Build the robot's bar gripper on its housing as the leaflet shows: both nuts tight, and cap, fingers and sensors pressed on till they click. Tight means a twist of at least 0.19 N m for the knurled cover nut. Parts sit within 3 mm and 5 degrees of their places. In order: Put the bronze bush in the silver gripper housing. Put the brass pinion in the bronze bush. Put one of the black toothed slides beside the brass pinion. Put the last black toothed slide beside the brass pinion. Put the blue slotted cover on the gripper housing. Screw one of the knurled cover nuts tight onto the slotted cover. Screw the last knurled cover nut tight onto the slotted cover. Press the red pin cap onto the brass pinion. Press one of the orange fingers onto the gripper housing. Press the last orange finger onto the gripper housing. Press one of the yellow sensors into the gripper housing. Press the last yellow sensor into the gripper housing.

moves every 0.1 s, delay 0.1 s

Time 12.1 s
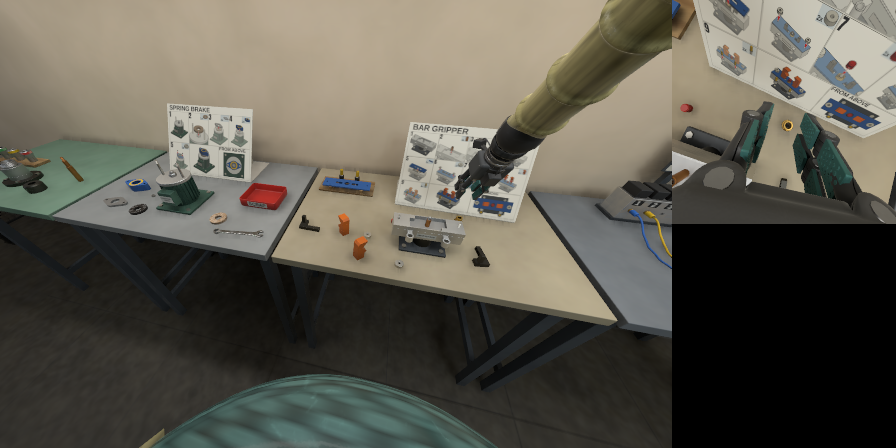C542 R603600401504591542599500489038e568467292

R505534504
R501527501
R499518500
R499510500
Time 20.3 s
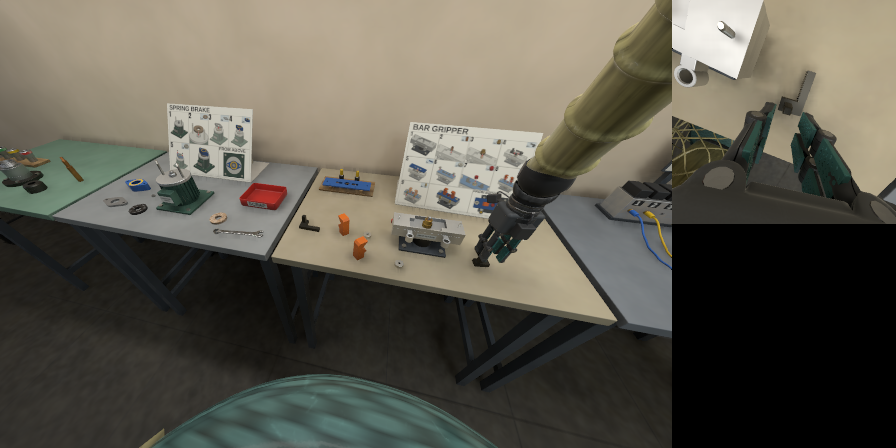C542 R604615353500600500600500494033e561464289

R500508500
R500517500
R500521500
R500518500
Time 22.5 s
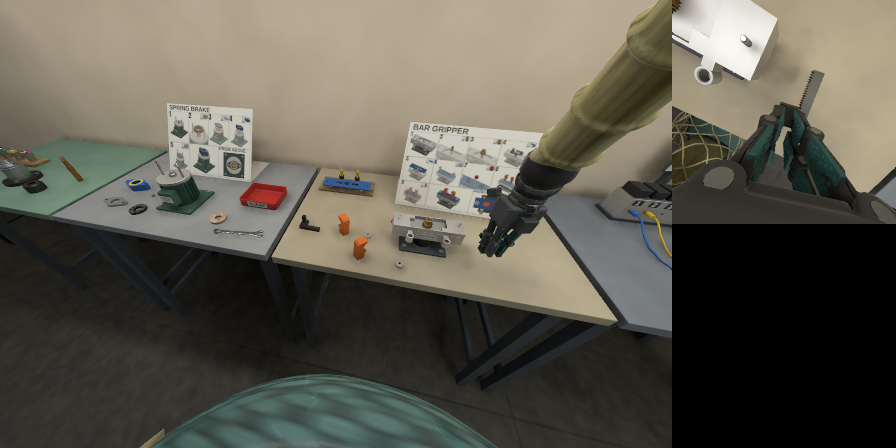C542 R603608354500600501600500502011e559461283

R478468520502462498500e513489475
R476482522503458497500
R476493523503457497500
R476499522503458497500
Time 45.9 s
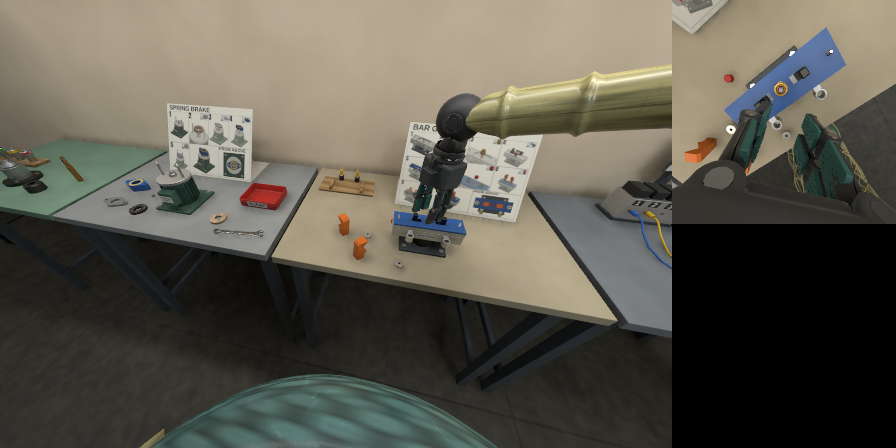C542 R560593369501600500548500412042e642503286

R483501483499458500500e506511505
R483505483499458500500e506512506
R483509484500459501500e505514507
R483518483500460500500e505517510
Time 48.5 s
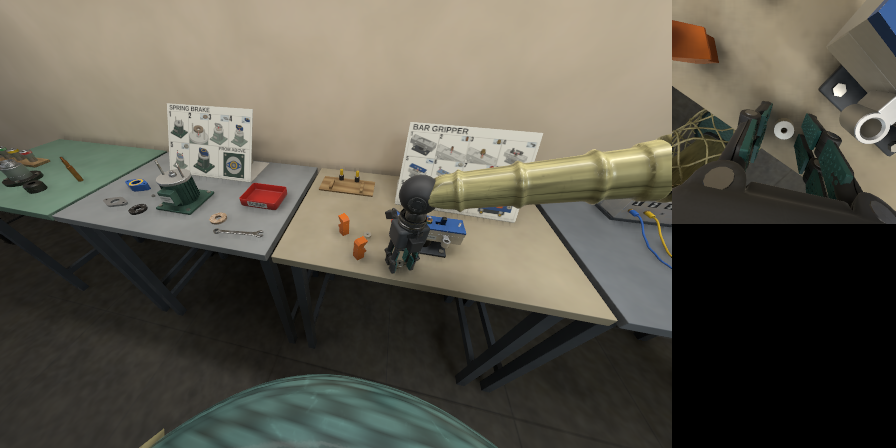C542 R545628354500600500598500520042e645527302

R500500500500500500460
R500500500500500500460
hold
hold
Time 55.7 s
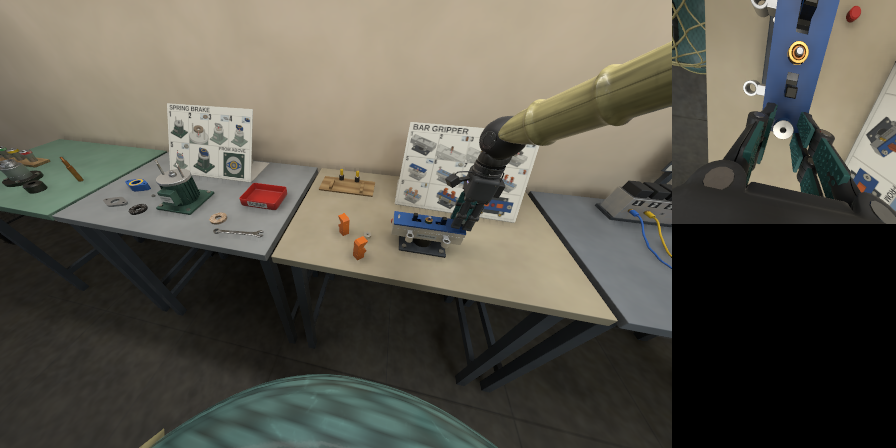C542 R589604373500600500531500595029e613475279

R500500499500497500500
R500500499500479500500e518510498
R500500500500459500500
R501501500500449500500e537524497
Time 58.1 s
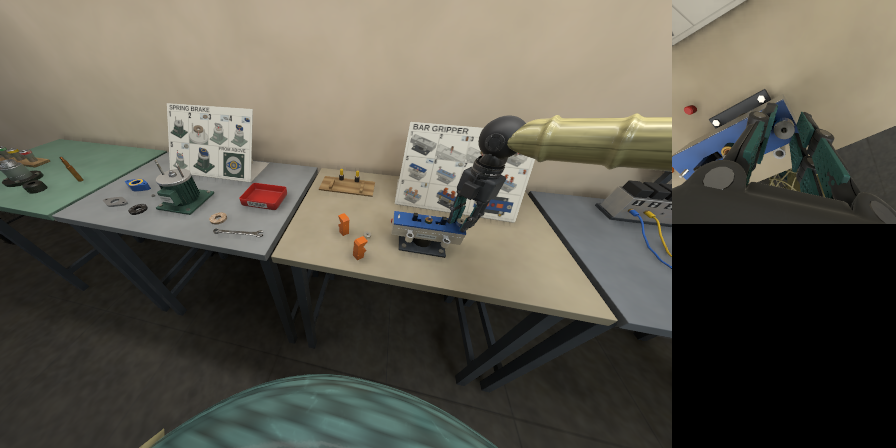C542 R589604373500600500563500422029e659522278

R499500500500447500500
R500500500500448500500
R500500500500451500500e505512501
R499500500500467500500
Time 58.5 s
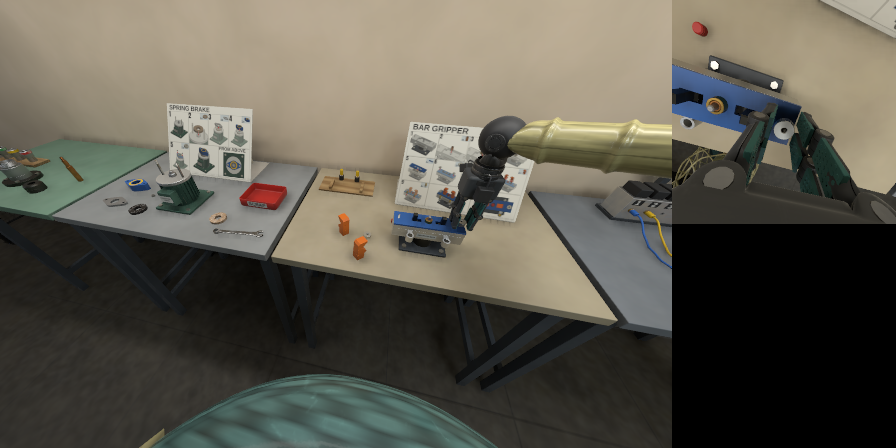C542 R589604373500600500600500490029e661527278

R500500500500487500500
hold
R499499499500500500500
R499500499500500500471
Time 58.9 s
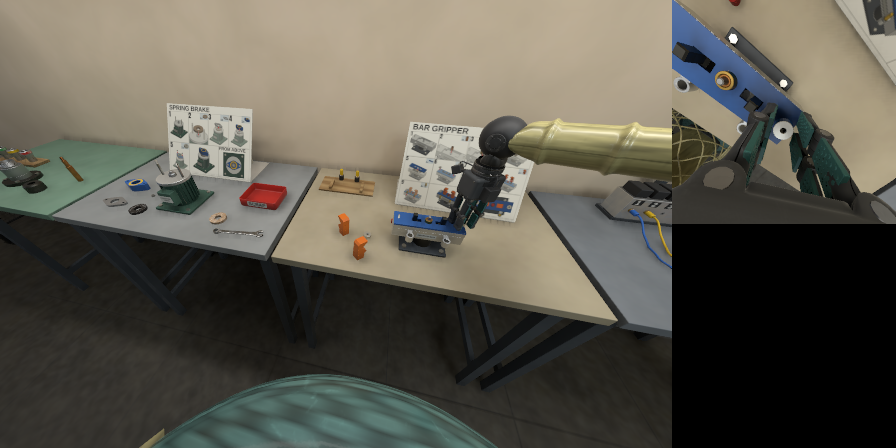C542 R589604373500600500598500520029e662529279

hold
hold
hold
R499500500500502500500
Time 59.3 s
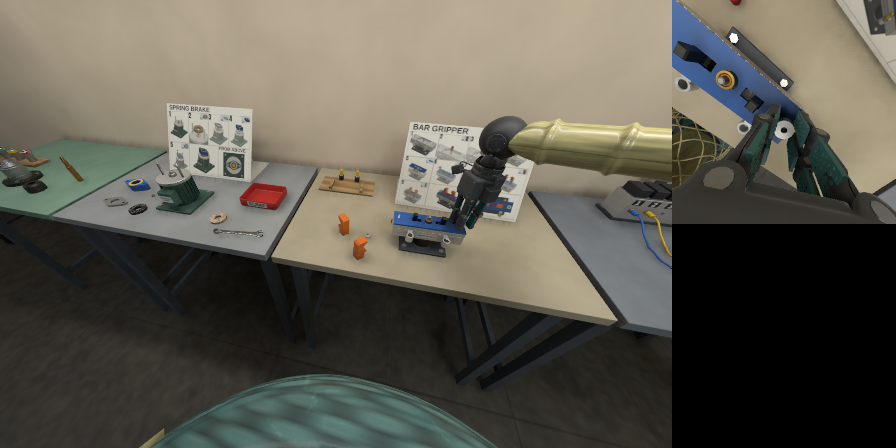C542 R589604373500600500598500520021e663529279

R499500500500517500500
R499500500500537500500e497493500
R499500500500549500500
R499500500500552500500e495488499
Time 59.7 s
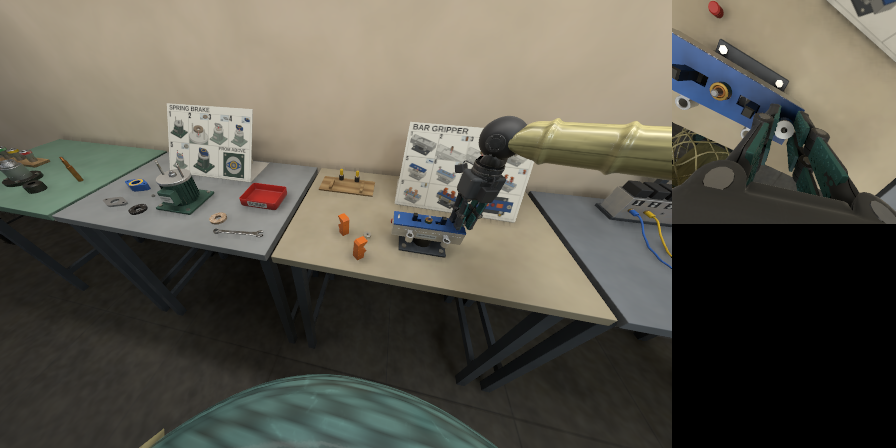C542 R589604373500600500600500493021e662528278

R499500500500553500500
R499500500500553500500e494488499
R499500500500553500500
R499500500500553500500e494487498
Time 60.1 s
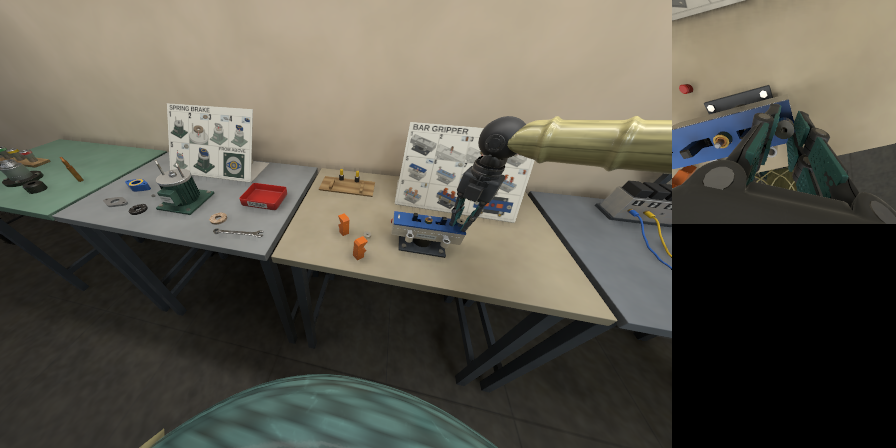C542 R589604373500600500564500424021e659522278

R499500500500553500500
R499500500500553500500e492485499
R499500500500553500500
R499499500500553500500e491483498
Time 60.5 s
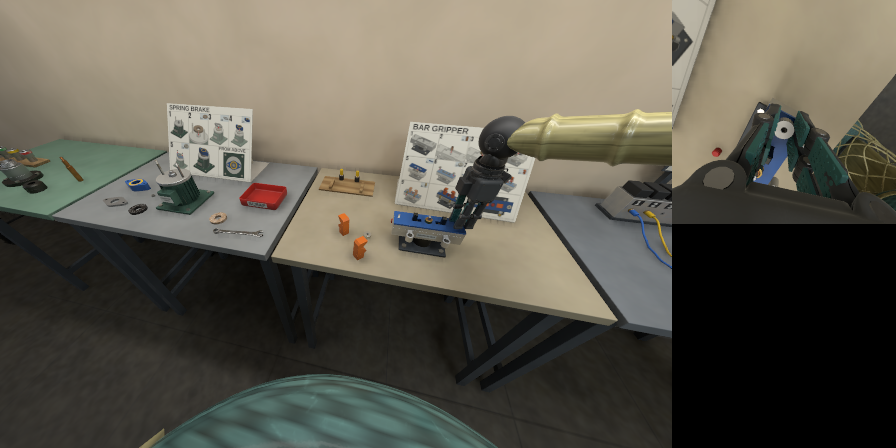C542 R589604373500600500490500401021e656516277

R499499500500553500500
R499499500500553500500e488482499
R499499500500554500500
R499499500500553500500e485480499
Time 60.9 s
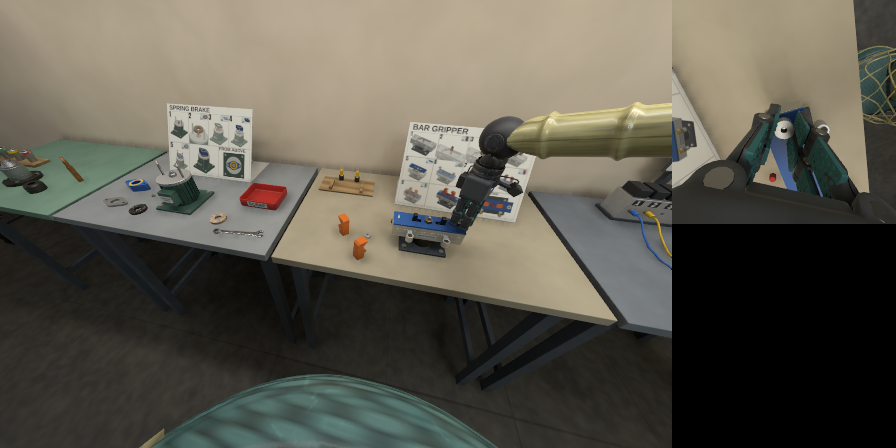C542 R589605373500600500421500439021e651508277

R499499500500553500500
R499499500500553500500e482478500
R499499500500553500500
R499499500500553500500e478477500
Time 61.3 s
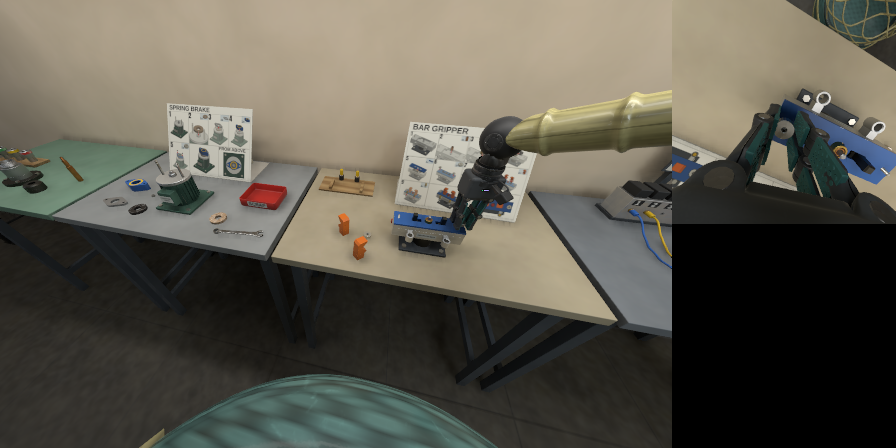C542 R589605373500600500401500514021e644499276

R499499500500553499500
R499499500500553500500e473476501
R499499500500553500500
R499499500500553500500e468476503
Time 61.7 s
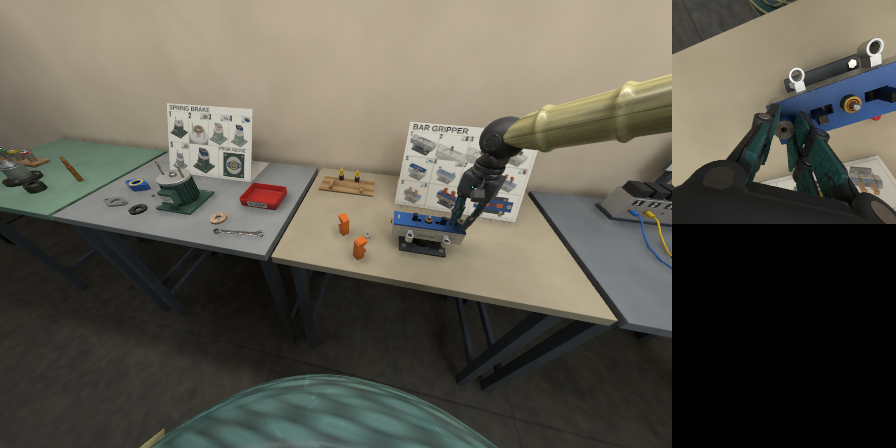C542 R589605373500600500442500581021e633488277

R499499500499553500500
R499499500499552500500e464477504
R499499500500537500500
R499499500500516499500
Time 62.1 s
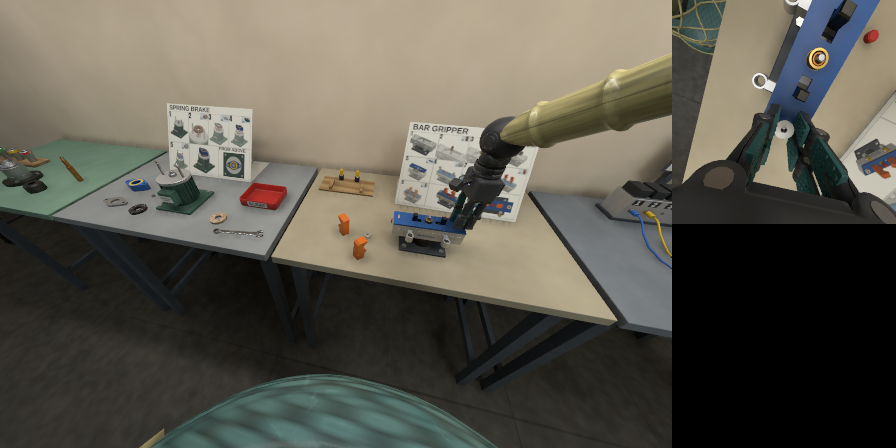C542 R589605373499600500517500598021e619478278

hold
hold
R499499500500499500510
R499499500500499500508
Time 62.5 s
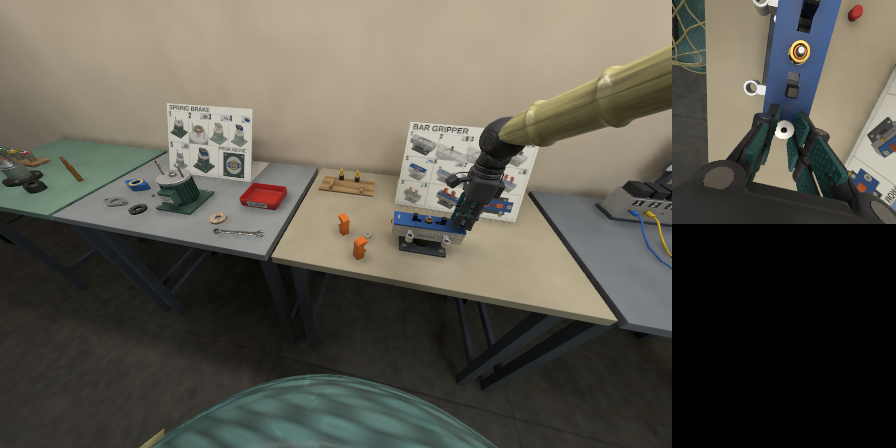C542 R589605373500600500531500595021e615475278

hold
R500499500
R500500500500494500500
R500500500500474500500e522513498
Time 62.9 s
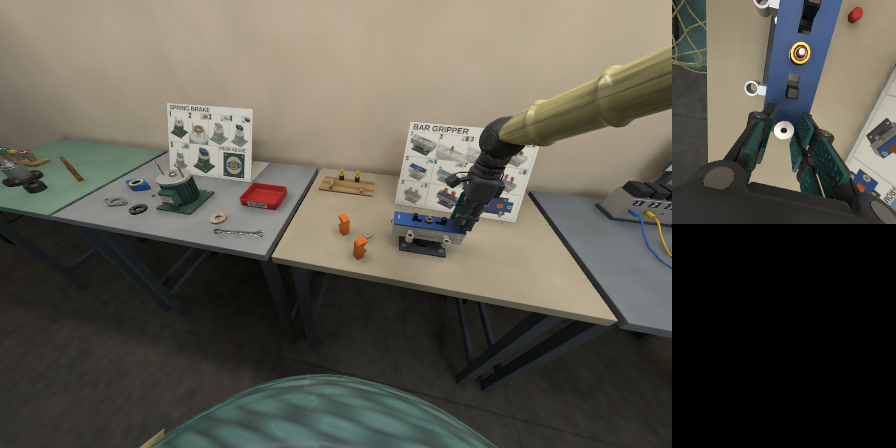C542 R589604373500600500531500595029e615476278

R500500500500455500500
R501501500500448500500e538525497
R500500500500447500500
R499500500500447500500e533527499
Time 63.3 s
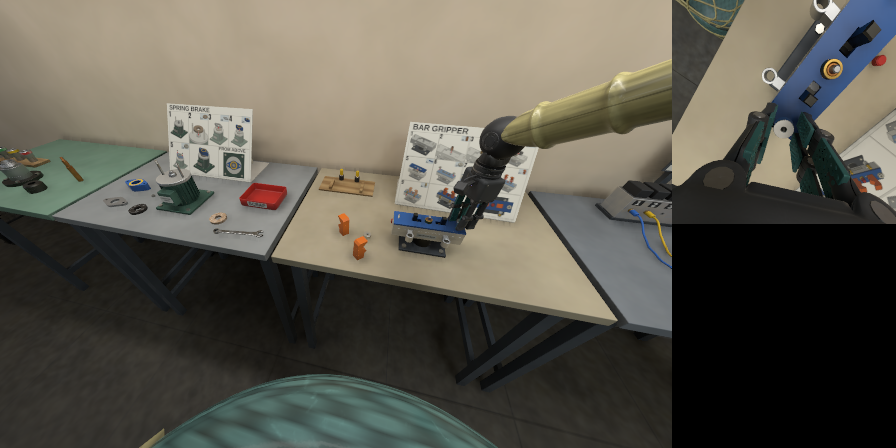C542 R589605373500600500475500597029e627483277

R499500500500447500500e530527499
R500501500500447500500e527526499
R500500500500448500500e523525500
R499500500500447500500e521524500
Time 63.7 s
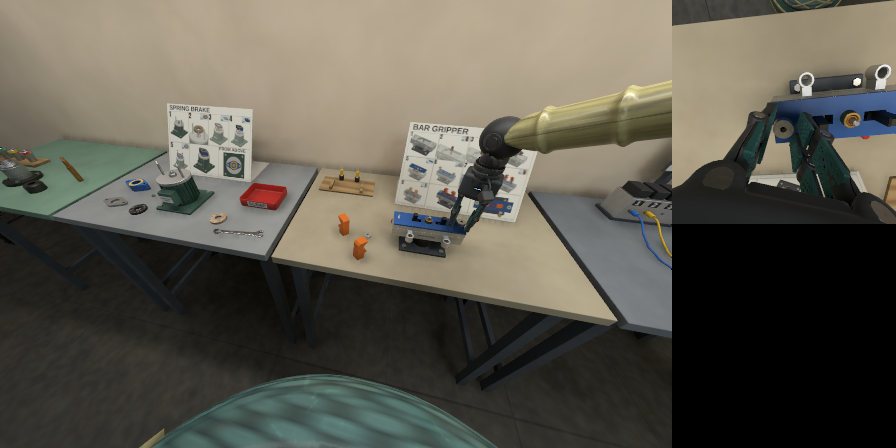C542 R589605373500600500413500549029e640494276

R499500500500447500500e519523501
R499500500500447500500
R499500500500447500500e516521501
R499500499500447500500
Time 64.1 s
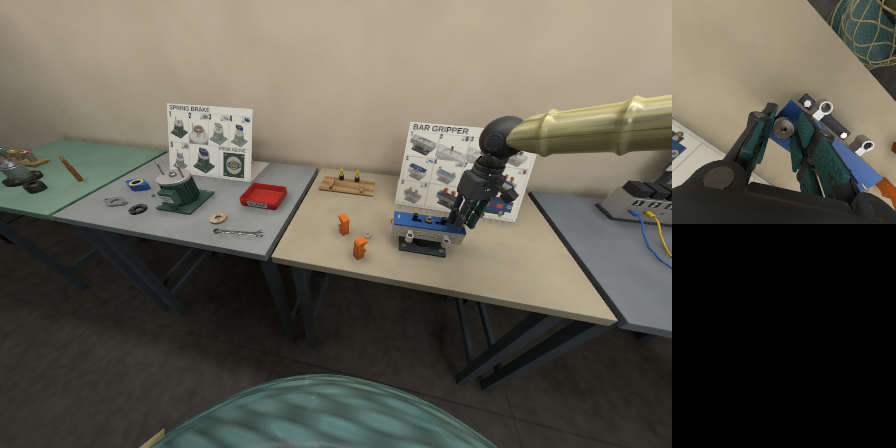C542 R589604373500600500404499471029e648504277

R500500500500448500500e514520501
R500500500500447500500
R499501500500447500500e511519501
R499500500500447500500
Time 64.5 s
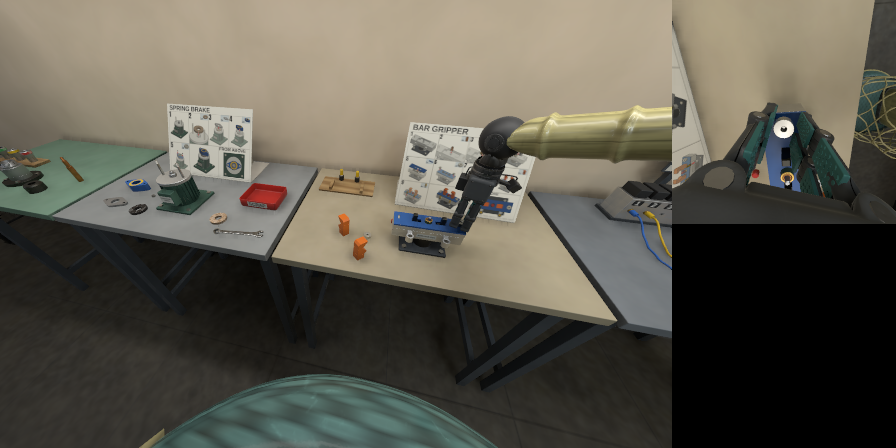C542 R589605373500600499455499411029e654513277

R499500500500447500500e509517501
R499500500500447500500
R500500500500447500500e508515501
R499500500500447500500
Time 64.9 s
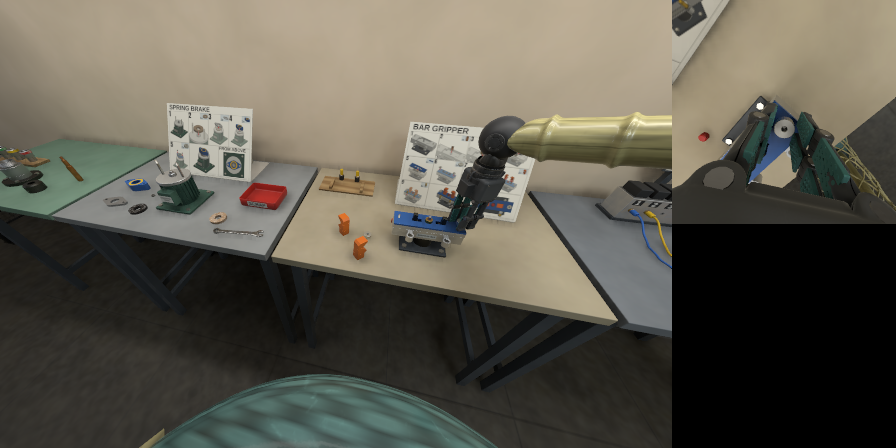C542 R589604373500600499533499406029e658520278

R500500500500447500500e507514501
R500500500500447500500
R500500500500448500500e506514501
R499500500500448500500
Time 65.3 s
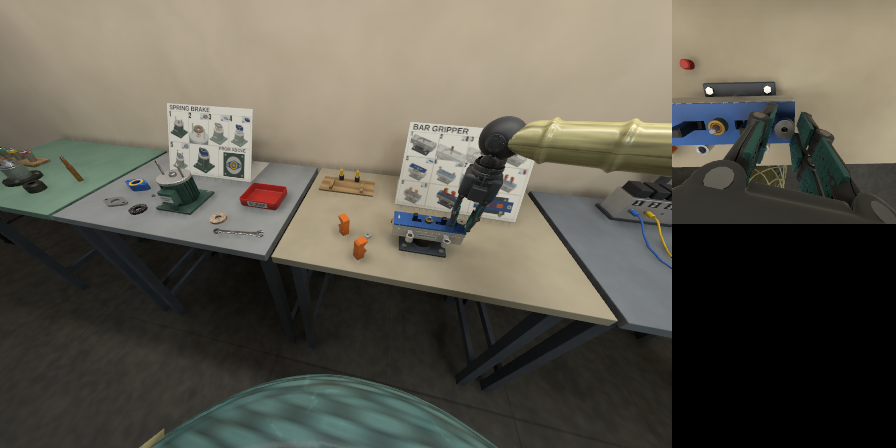C542 R589604373500600500591500458029e661526278

R499500500500454500500
R499500500500473500500
Re502505501
hold
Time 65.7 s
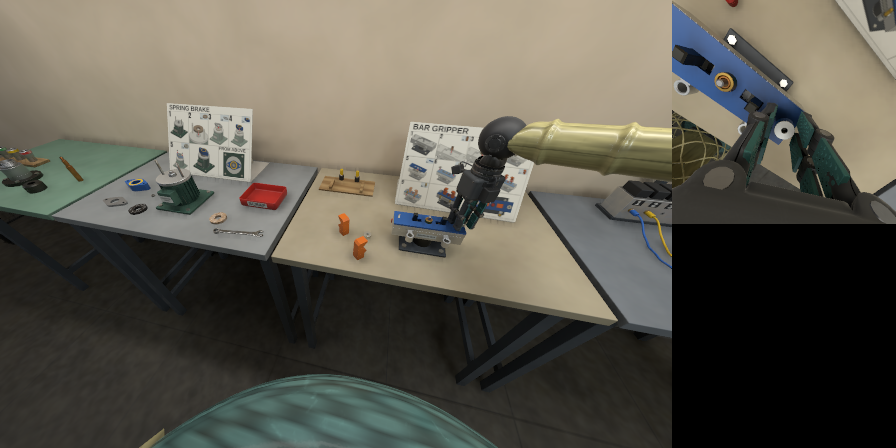C542 R589605373500600500598500520029e662529279

hold
R500500500500500500471
hold
hold
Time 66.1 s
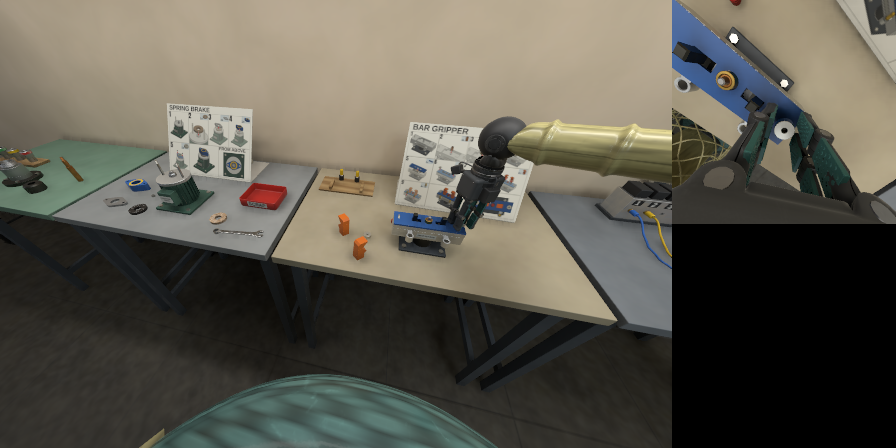C542 R589605373500600500598500520024e663530279

hold
R499500500500505500500
R499500500500523500500
R499500500500542500500e496491499
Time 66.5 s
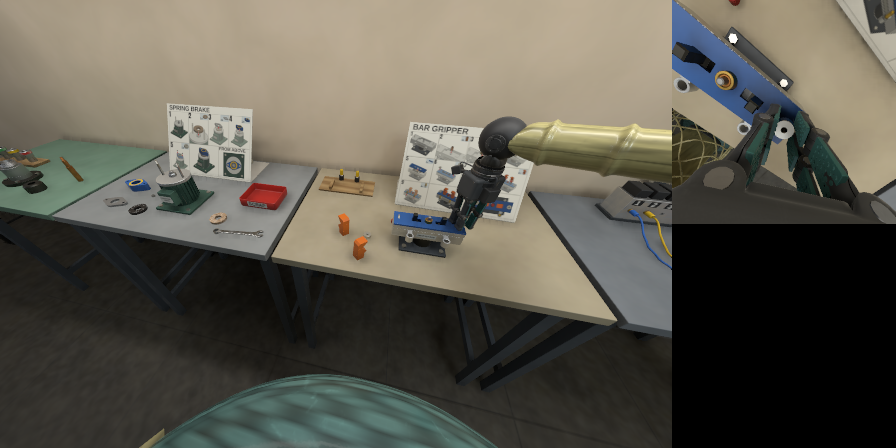C542 R589605373500600500598500518021e663530279

R499500500500550500500
R499500500500553500500e495489499
R499500500500553500500
R499500500500553500500e495488499
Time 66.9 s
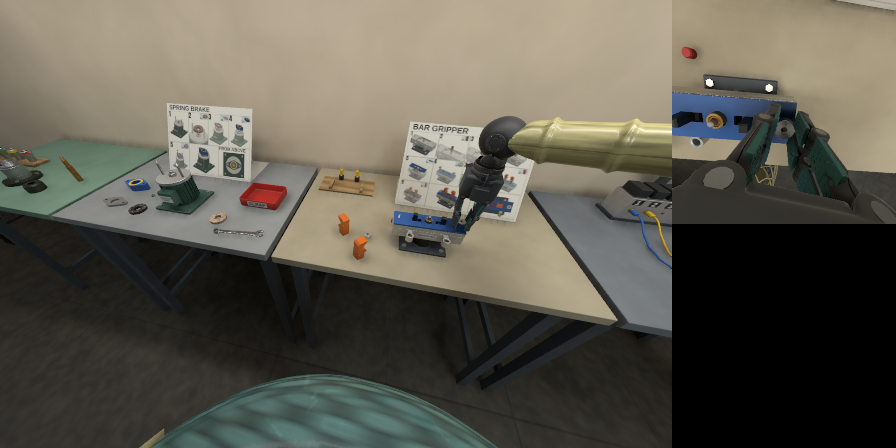C542 R589604373500600500586500450021e661525278

R499500500500553500500
R499500500500553500500e494486498
R499500500500553500500
R499500500500554500500e492484498
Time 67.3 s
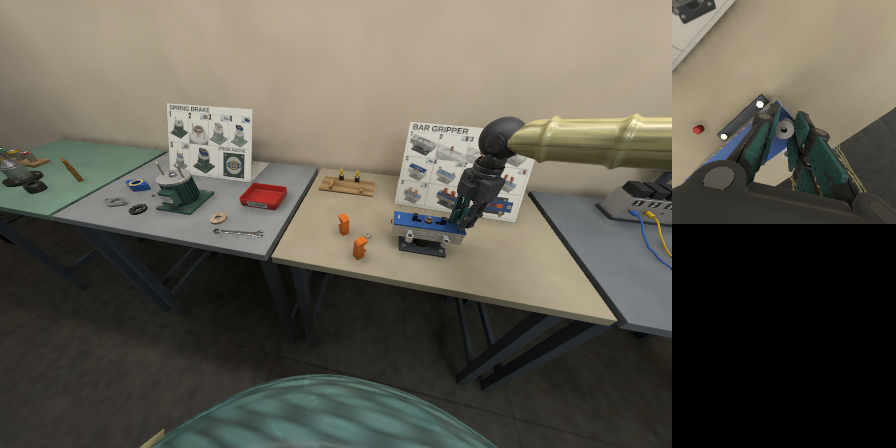C542 R589605373500600500524500403021e658519278

R499500500500553500500
R499500500500553500500e490484499
R498499500500553500500
R499499500500553500500e488482499
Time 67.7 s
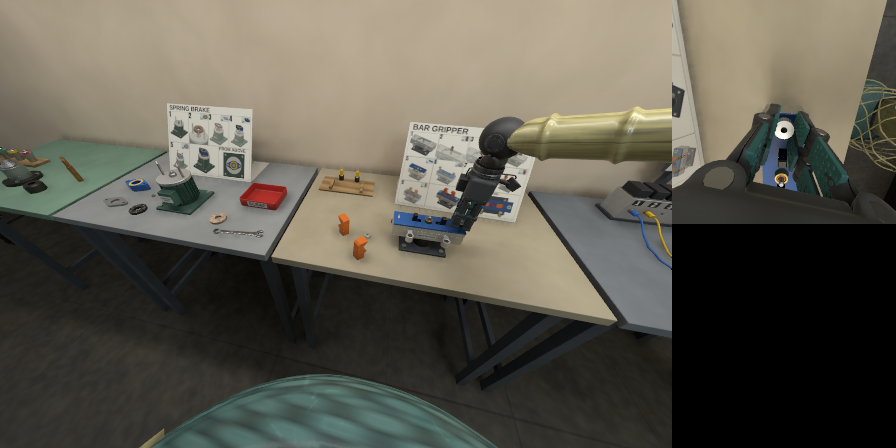C542 R589605373500600500446499416021e654512277

R499499500500553500500
R499499500500553500500e486481499
R499499500500553500500
R499499500500553500500e482478500
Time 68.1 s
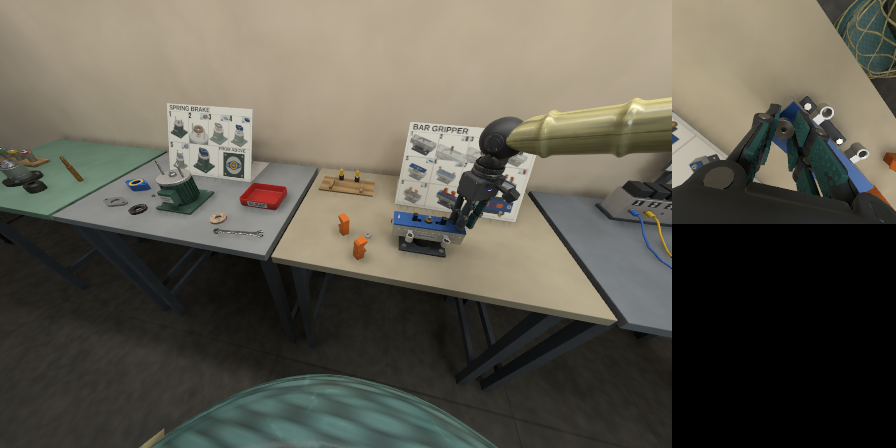C542 R589605373500600500402500480021e648504277

R499499500500553500500e481478501
R498499500500553500500e478477501
R498499500500553500500
R499499500500553500500e473475501
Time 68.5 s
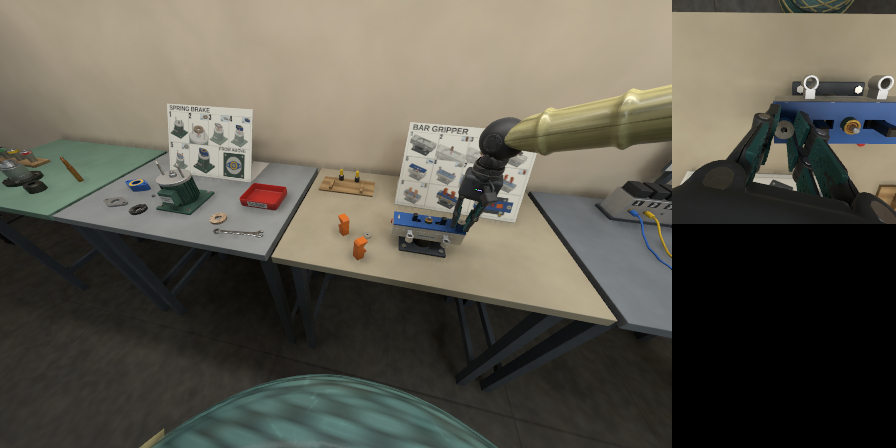C542 R589605373500600500418500557021e640494277

R499499500499553500500
R499499500499553500500e468475503
R499499500500553500500e466476503
R499499500500549500500
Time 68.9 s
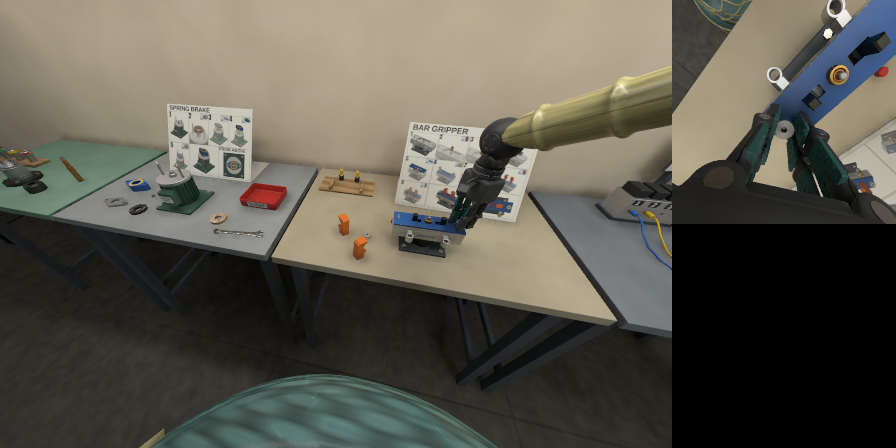C542 R589605373499600500484500599021e627483277

R499499500500531499500e476486502
R499499500499511499500
hold
hold
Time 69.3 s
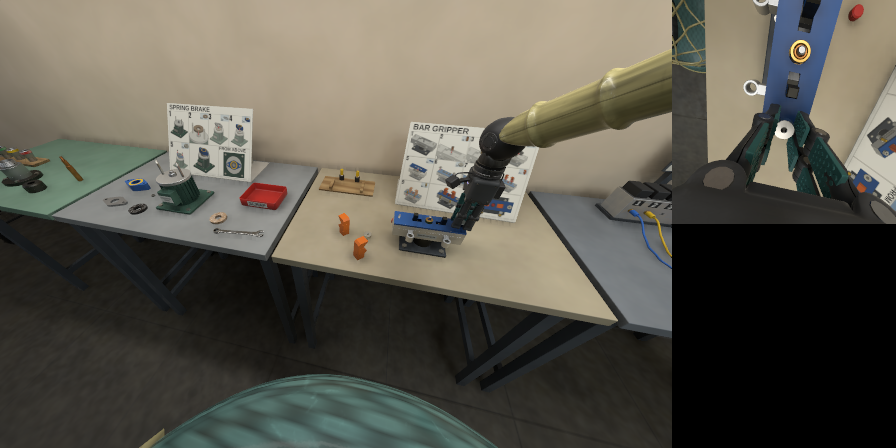C542 R589605373500600500531500595021e617477278

hold
hold
R499499500500499500510
R499499500500499500508
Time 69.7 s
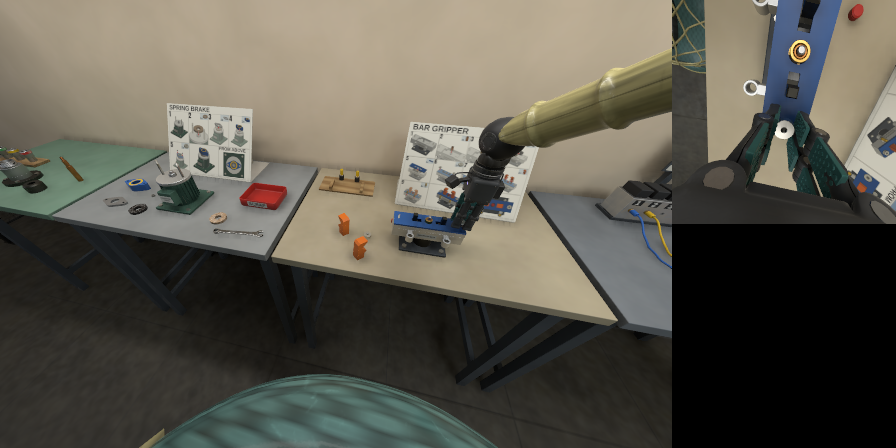C542 R589605373500600500531500595021e617477278

R499499500
hold
R500500500499488500500
R500500500500467500500e525515498
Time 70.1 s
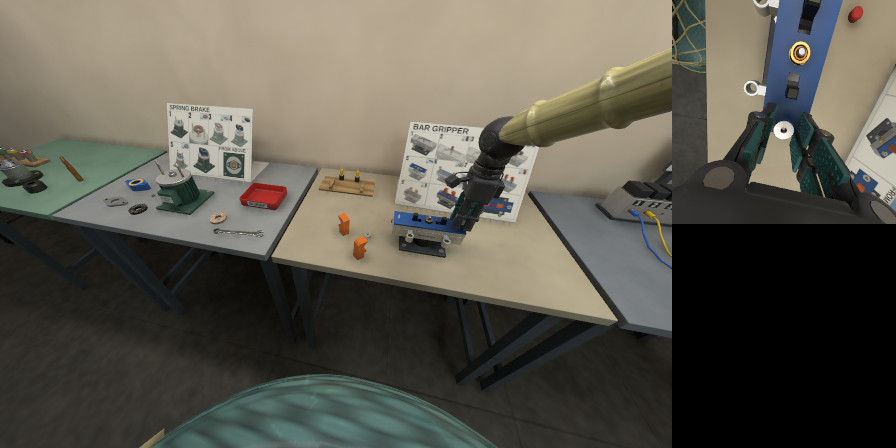C542 R589605373500600500528500596029e617477278

R500500500500452500500
R500500499500447500500e536526497
R499500500500447500500
R499500500500448500500e531527499
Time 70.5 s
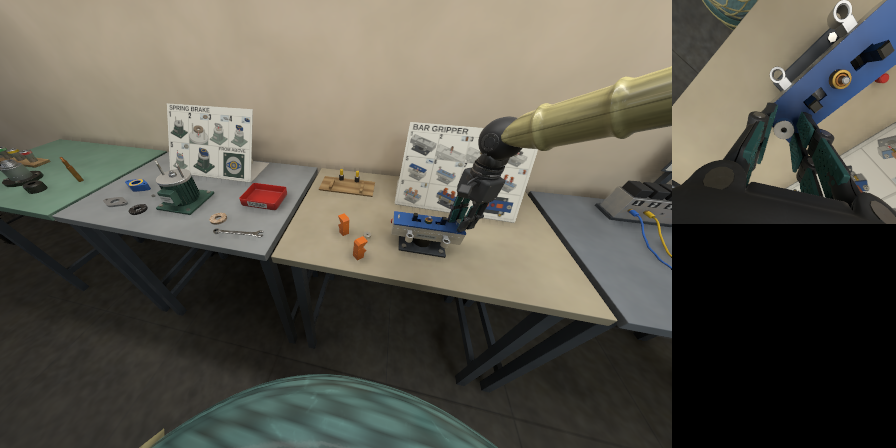C542 R589605373500600500459500591029e630485277

R500501500500447500500
R500501500500447500500e525526500
R499500500500447500500
R499500500500447500500e520524501
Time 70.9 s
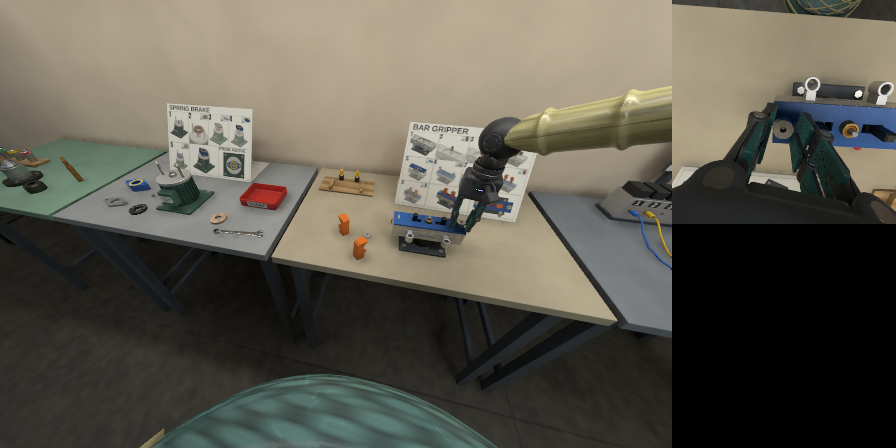C542 R589605373500600500406500534029e642496277

R500500500500447500500
R500500500500447500500e516522501
R499500500500448500500
R499500500500447500500e513520502
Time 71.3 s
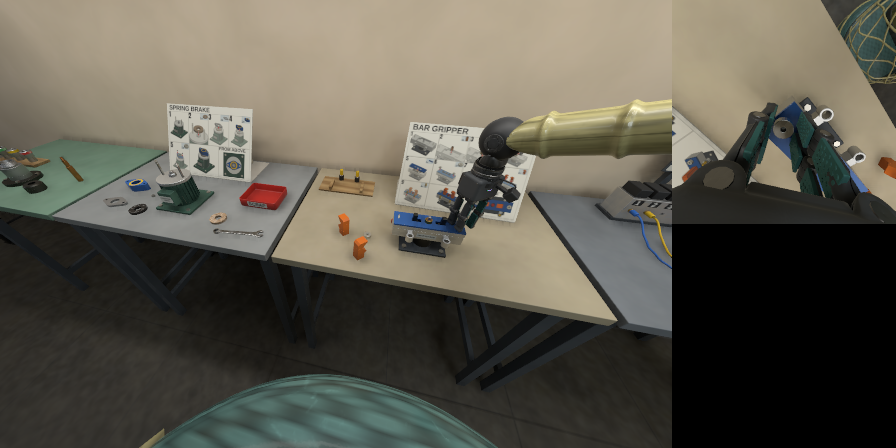C542 R589605373500600500410500456029e650506277

R499500500500447500500
R500500500500447500500e511519502
R500500500500447500500
R500500500500447500500e510518501
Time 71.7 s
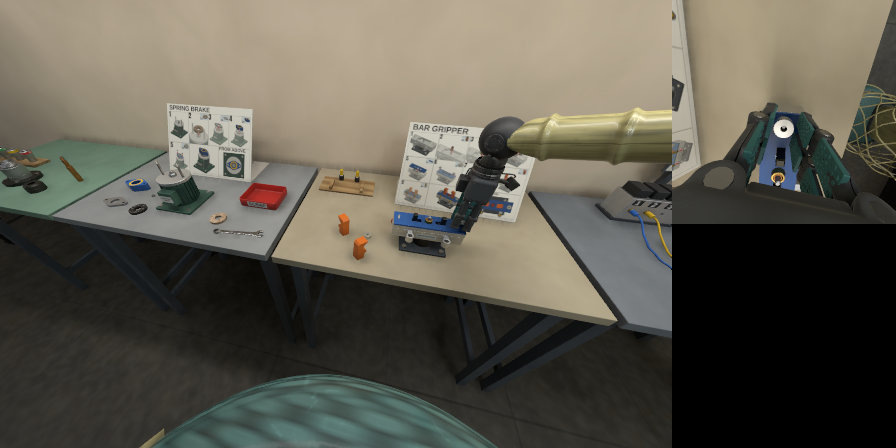C542 R589605373500600500470500405029e655514277

R499500500500448500500
R499500500500447500500e508516502
R499500500500447500500
R500500500500447500500e507515501
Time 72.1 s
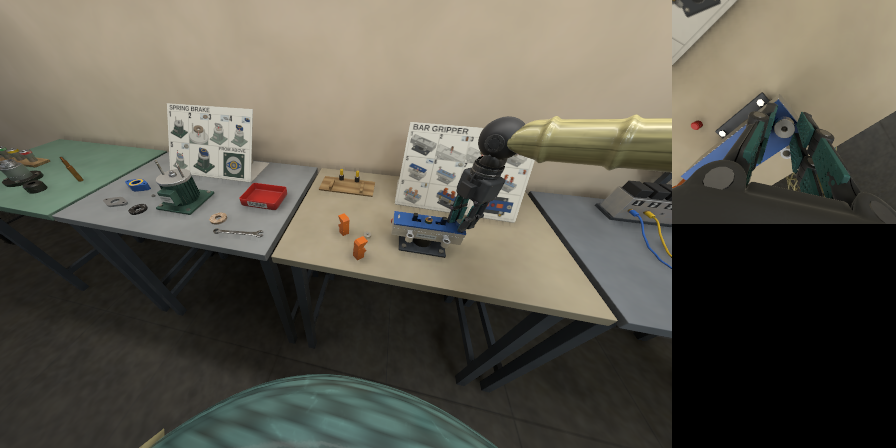C542 R589605373500600499547500412029e659521278

R500500500500447500500
R499500500500447500500e506513501
R499500500500447500500
R500500500500449500500e505512501
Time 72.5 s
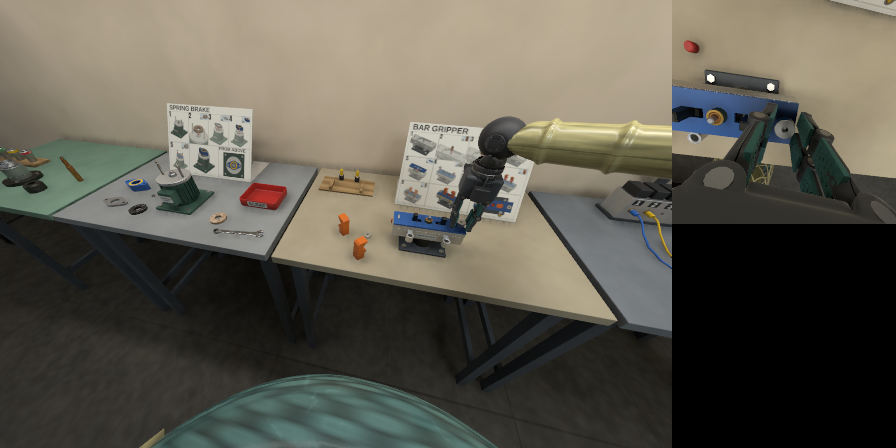C542 R589605373500600500596500473029e661527279

R500500500500459500500
R500500500500479500500
hold
hold
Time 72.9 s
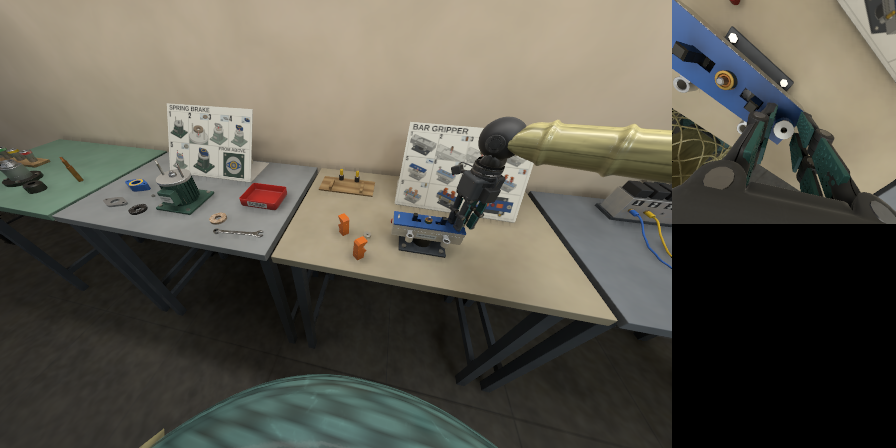C542 R589605373500600500598500520029e663530279

hold
R499500500500500500471
hold
hold
hold
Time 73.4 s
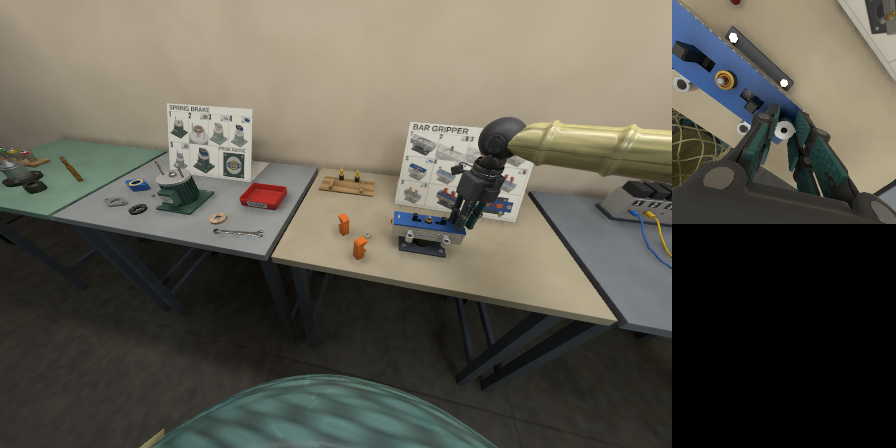C542 R589605373500600500598500520021e663530279

R499499500500510500500
R499500500500530500500e498495499
R499500500500545500500
R499499500500550500500e496490499
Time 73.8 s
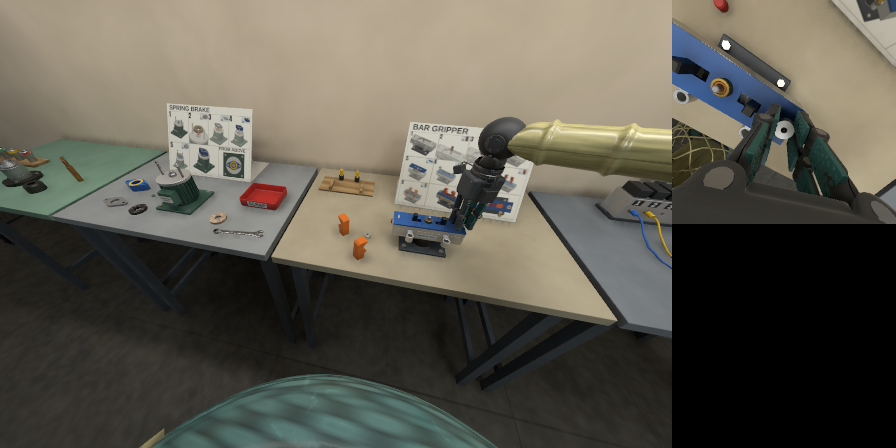C542 R589605373500600500600500500021e662529279

R499499500500551500500
R499499500500552500500e495488499
R499499500500552500500
R499499500500552500500e494487499
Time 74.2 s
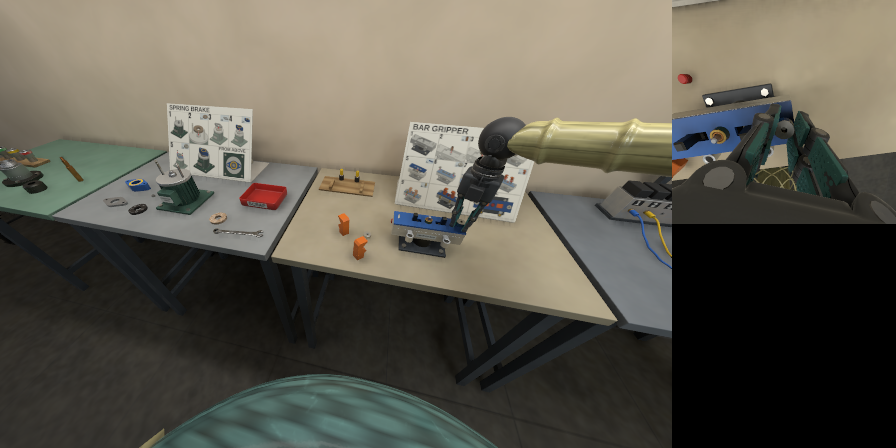C542 R589605373500600499572500430021e660524278

R499499500500553500500
R499499500500554500500e493486498
R499499500500553500500
R499499500500553500500e491484499
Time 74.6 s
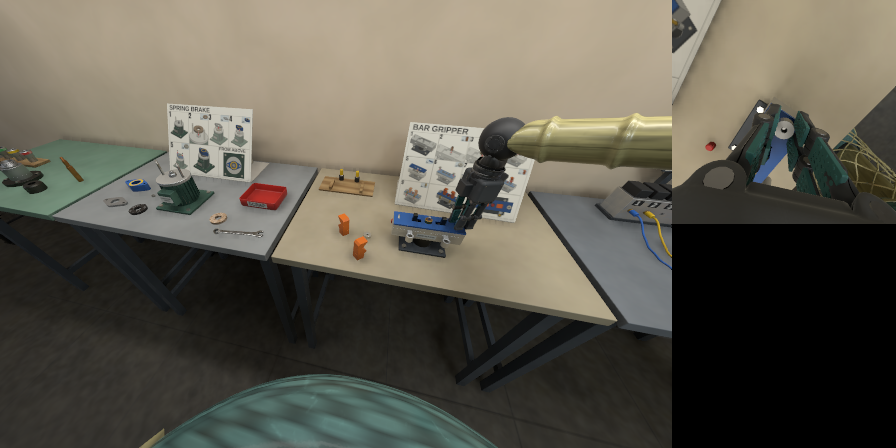C542 R589605373500600500500500400021e657518278

R498499500500554500500
R499499500500553500500e489483499
R499499500500553500500
R499499500500553500500e487482500
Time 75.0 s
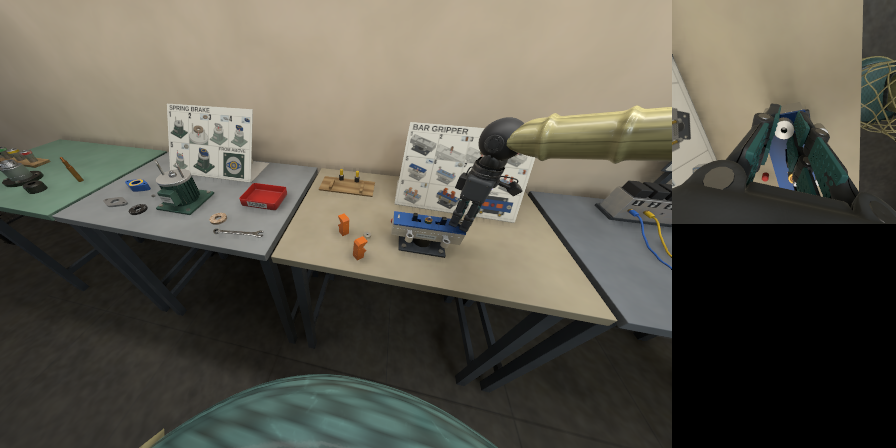C542 R589605373499600500428499431021e653511277

R498499500500553500500
R498499500500553500500e484479500
R499499500500553500500
R499499500500553500500e481478500
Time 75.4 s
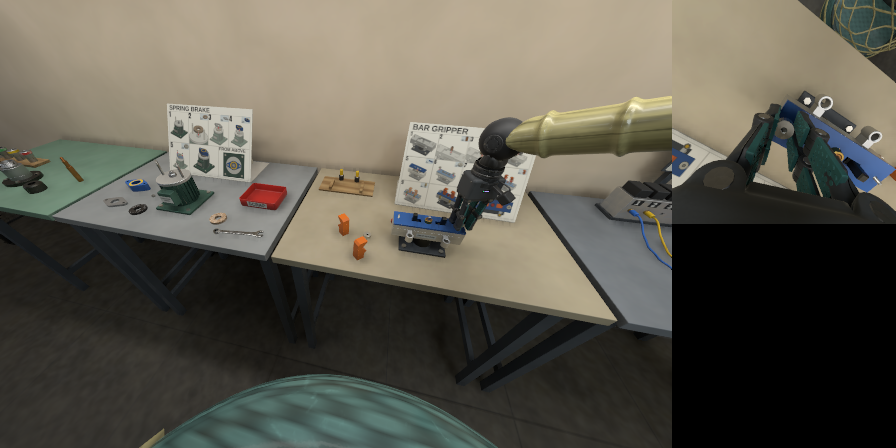C542 R589605373500600500400500504021e647502277

R499499500499553500500
R499499500499553500500e476477501
R498499500500553500500
R498499500500553500500e471475502
